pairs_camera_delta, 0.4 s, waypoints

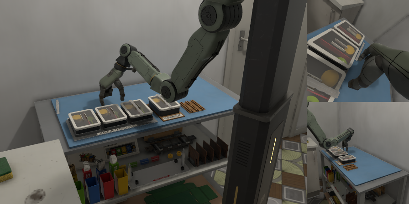R -210 -8 1592, 7 87 48, -91 26 -33, 57, tips 20 4 149, 19 108 150, 8 52 89, -13 49 79. Base. Camera 1599, 1 -89 -45

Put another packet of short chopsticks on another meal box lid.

position x=+0 y=+31 z=+14 rotation rx=+0.0 ry=+0.2 rz=+0.1 grip=+1 thumb thumb_x=+0 thumb_y=+0 thumb_z=+0 index index_x=+0 index_y=+0 index_z=+0 middle middle_x=+0 middle_y=+0 middle_z=+0 ring ring_x=-1 ring_y=+0 ring_z=+0
